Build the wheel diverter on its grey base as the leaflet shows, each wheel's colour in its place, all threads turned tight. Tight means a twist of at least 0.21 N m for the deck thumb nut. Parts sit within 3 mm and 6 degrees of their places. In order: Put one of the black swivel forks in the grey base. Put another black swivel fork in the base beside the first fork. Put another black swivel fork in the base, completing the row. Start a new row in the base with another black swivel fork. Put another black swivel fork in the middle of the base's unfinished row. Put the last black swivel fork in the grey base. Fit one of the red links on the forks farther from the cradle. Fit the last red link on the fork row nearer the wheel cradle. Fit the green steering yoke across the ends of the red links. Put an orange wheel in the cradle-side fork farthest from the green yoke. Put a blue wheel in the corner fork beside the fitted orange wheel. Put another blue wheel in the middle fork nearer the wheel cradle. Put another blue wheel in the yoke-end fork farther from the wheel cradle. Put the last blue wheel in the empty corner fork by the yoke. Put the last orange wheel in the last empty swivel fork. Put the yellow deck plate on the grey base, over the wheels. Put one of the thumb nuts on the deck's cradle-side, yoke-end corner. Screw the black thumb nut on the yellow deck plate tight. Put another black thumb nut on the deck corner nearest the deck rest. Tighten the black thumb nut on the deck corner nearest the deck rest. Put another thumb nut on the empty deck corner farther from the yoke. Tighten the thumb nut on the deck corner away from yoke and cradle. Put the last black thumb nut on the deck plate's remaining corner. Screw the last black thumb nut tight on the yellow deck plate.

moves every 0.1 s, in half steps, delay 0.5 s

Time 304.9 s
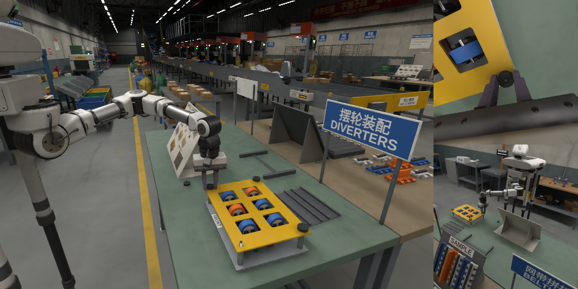C522 R490616436500600499400500496027e417549489

R500502498500558500500
R500502498500556500500
R500502496500558500500
R500500500500500500500
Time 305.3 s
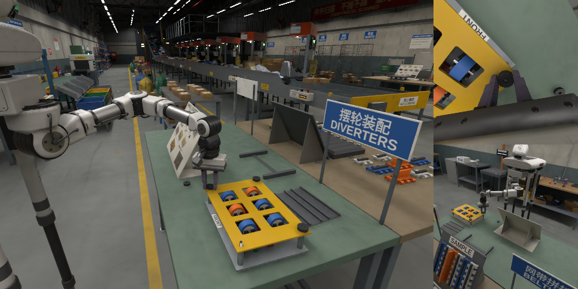C522 R490616436500600499405500531027e417550489

hold
hold
hold
hold
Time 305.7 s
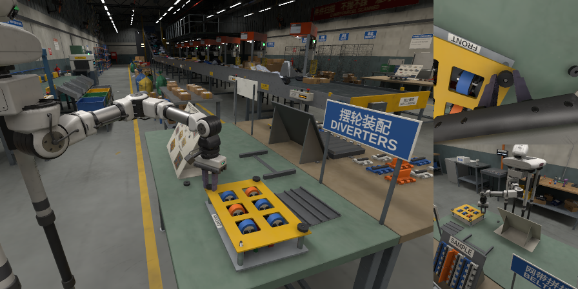C522 R490616436500600499424501565027e417552489

R500500500500502500500
R500500500500526500500
R500500500500548500500
R500500500500542500500
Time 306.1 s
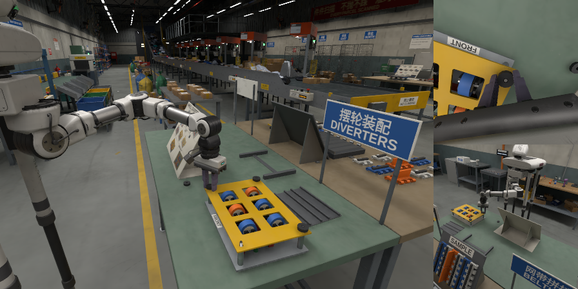C522 R490616436500600499421501562027e417552489

hold
hold
hold
R500500500500504500511
hold
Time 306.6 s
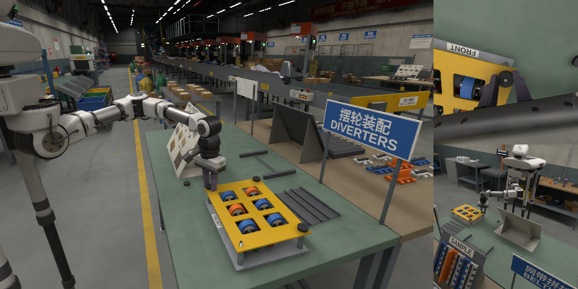C522 R490616436500600499434501575027e417552490

hold
hold
R498488502500498500500
R495466509500494500500
R479454532500478500500
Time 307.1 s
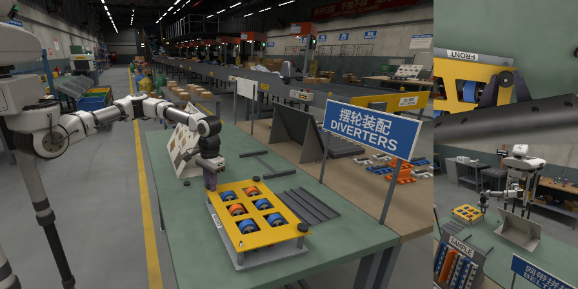C522 R490616436500600499437501578028e417552490

R456458564500456500500
R436470590500438500505
R429484603500428500500
R428494605500426500507
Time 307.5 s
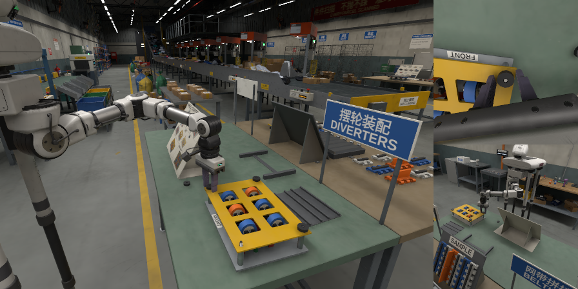C522 R489615436500600499437501578038e416551490

R427498603500426502500
R435510593500434502500
R449532573500448502500
R468554545500468500500
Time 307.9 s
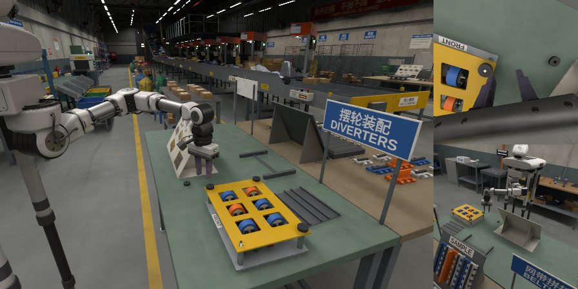C522 R480607450501600500416501554038e399546497

R486566519
R496560504
R500546500
R500528500
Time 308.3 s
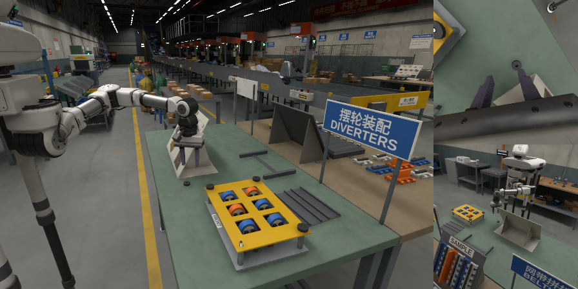C522 R466608470500600500400500507045e380546502

R500514500
hold
hold
hold
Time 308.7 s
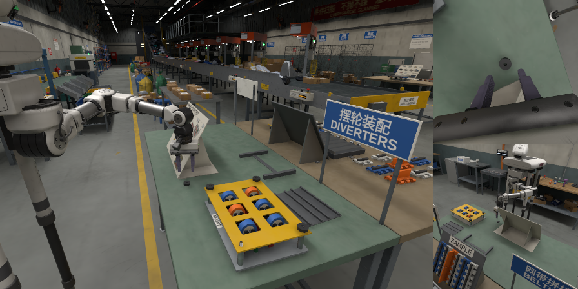C522 R464620474500600500400500498045e378551503

R500516498
R501532494502500502500
R501544494e510528501
R499544494
R498538498
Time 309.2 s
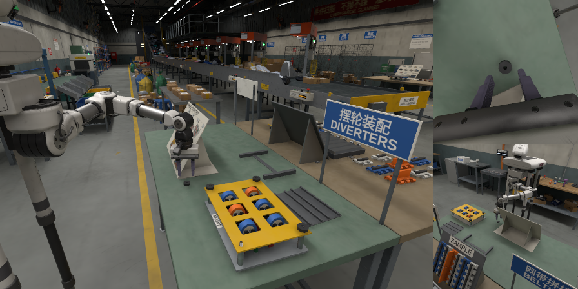C522 R464623474500600500400500498045e379552503

R500526498500500500460
R502512500500500500460
R500504500500500500460
hold
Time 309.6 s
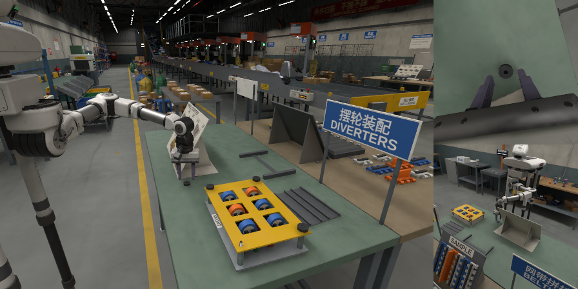C522 R464629473500600501400500498045e380556503

hold
R500500500500500500466
hold
hold
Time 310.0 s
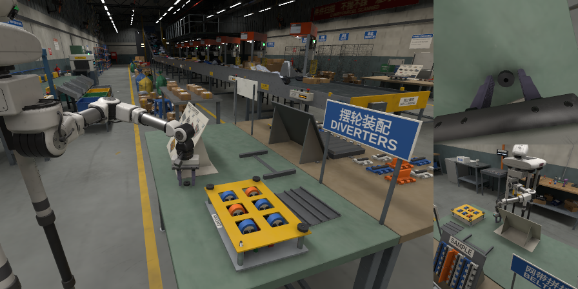C522 R464634473499600501400499498045e381558503

hold
hold
hold
hold
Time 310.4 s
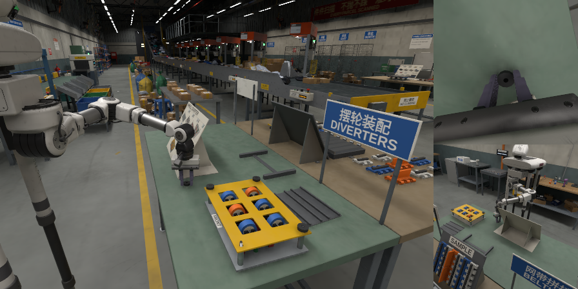C522 R464634473500600501400500498028e381558503

R500470500
R500440500
R500414502
R500410500500498500500
R505406491500490500500
R512412477500478500500
R527438445500452500500
R540470416500426500500
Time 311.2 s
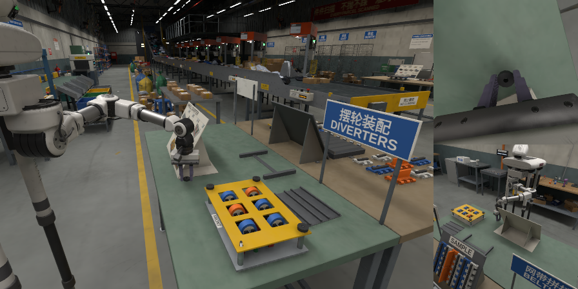C522 R464624473500600501400500498028e380553503

R548490397500412500500
R550494393500410500500
R548494393500408500500
R548492395500408500500
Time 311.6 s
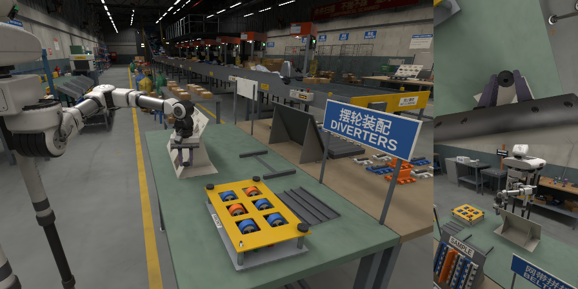C522 R466607468500600501402500481028e382543501

R548494395500408498500
R548494395500408498500
R548494395500406498500
R548492395500406498500
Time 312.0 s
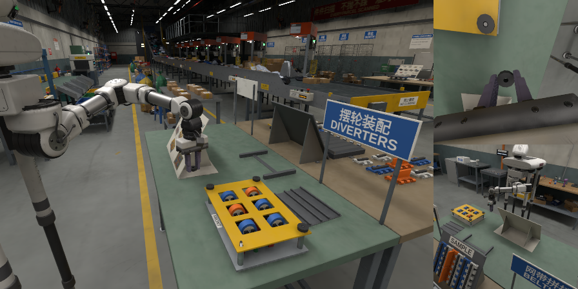C522 R476605447499600501431499428028e401538495

R548494395500408498500e578490432
R548492393500408498500e578510432
R548494393500408500500e575512427
R548494395500408500500
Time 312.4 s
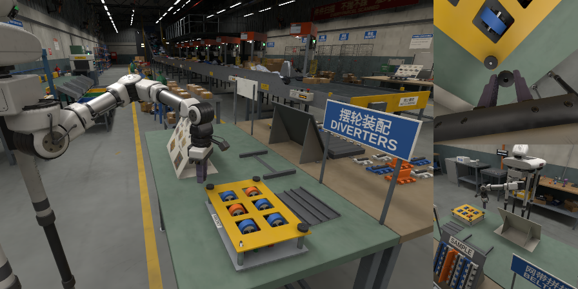C522 R485604425499600500488500401028e418533484

R548494395500408498500
R548492395500408498500
R548492397500410498500
R547496401500412498500
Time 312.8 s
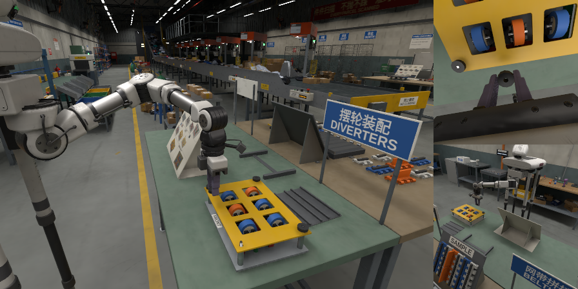C522 R495602404499600499550500414028e434533469

R542500412500422498500
R533508427500434498500
R522518454500458498500
R510524477500480500500
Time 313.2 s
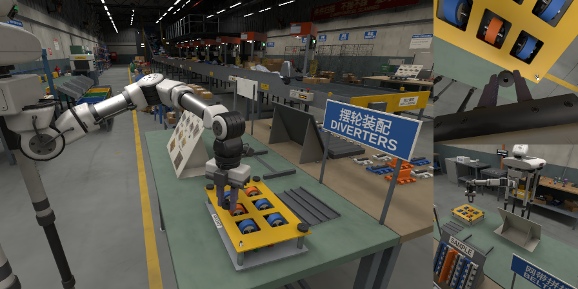C522 R505601382499600499592500461028e446531450

R502518496
R500506500
hold
hold
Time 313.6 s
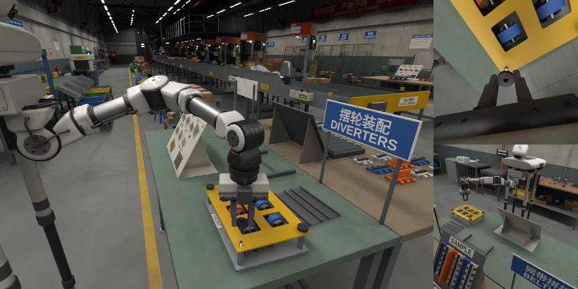C522 R512602367500600499600500505028e452532435

R496516502
R494530503
R492536505
R494530505
R496520502
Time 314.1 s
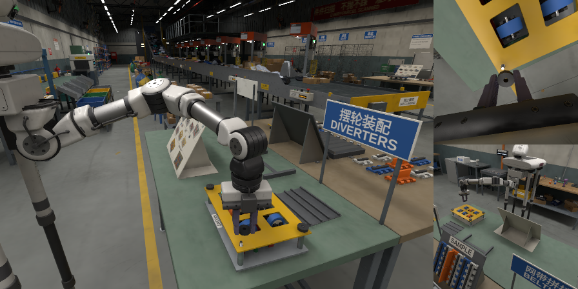C522 R512605367500600499600500508028e453533434

R498508500
hold
R500498500
hold
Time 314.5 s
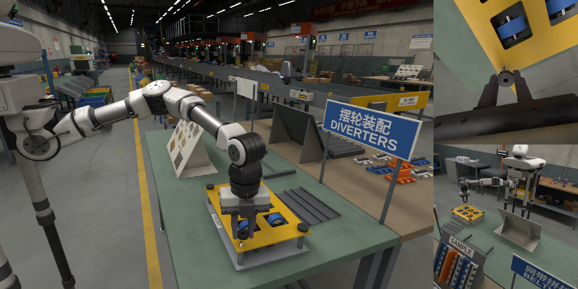C522 R511610367500600499600500508028e453536435

hold
hold
R500502500
R500506500
R500510502
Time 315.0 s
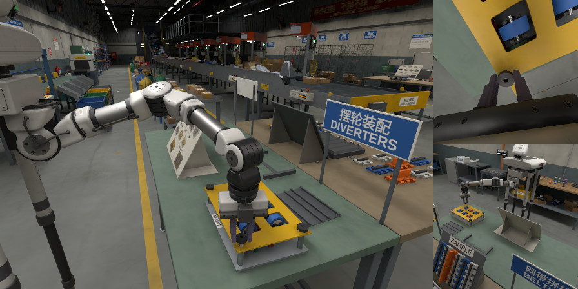C522 R511612367500600499600500508028e453536436

R500510500
R500510500
R500510500
R500508500
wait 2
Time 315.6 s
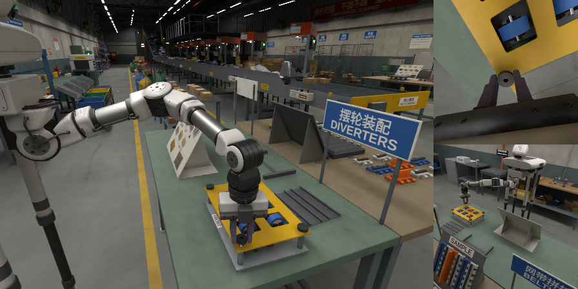C522 R511613368500600499600500508028e453537436

R502502500502546498500
R502502500502592498500
R502502498500618500500
R502502498500620500500
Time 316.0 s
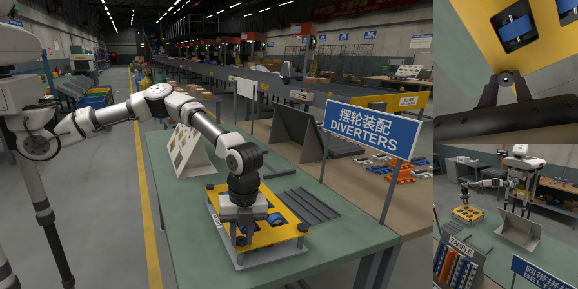C522 R511614368500600499600500508028e454537436

R502502498500620500500
R502502498500620500500
R502502498500620500500
R502502498500620500500
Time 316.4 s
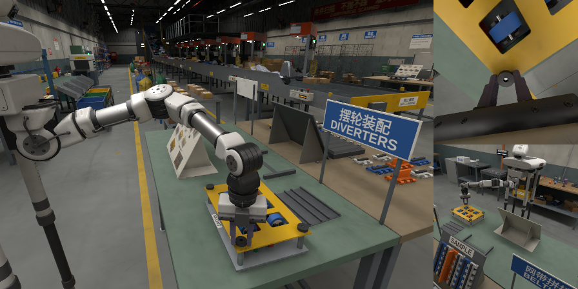C522 R511614368500600499595500469028e454540436

R502502496500620500500
R502502496500620500500
R502502496500620500500
R502502496500620500500
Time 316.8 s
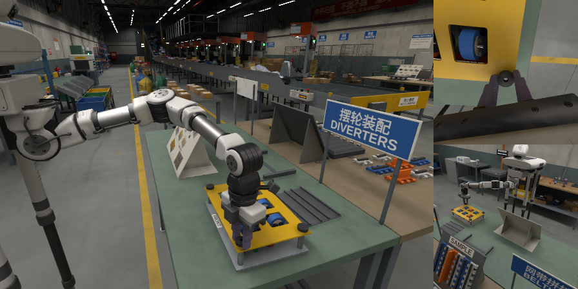C522 R511614368500600499531499405028e454543437

R502502496500620500500
R500502496500620498500
R500502496500620498500
R500504496500620500500
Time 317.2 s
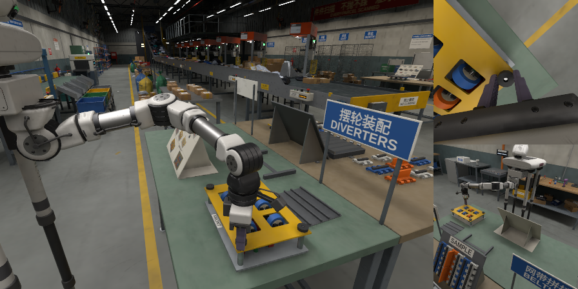C522 R511614367500600499451499413028e455546438

R500504496500620500500
R500504496500620500500
R500504496500620500500
R500504498500620500500
